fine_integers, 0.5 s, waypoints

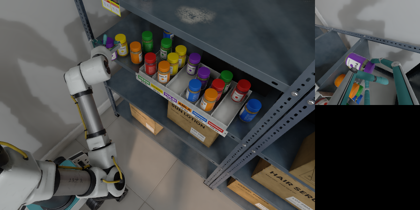R 586 106 915, 61 65 -46, 49 14 86, 65, tips 0 54 154, 17 9 200, -39 21 199. Base. Camera 183 -520 1573, 40 33 -85, 63 -77 0
58578,10610,91530,12071,21685,14724,6522,0,5362,15399,1675,907,20024,-3933,2052,19914,0,0,0

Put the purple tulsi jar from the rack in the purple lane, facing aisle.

57514,-10781,90880,16012,17010,12305,5030,0,5367,15389,341,979,19687,-2670,1688,19742,10,-1,0
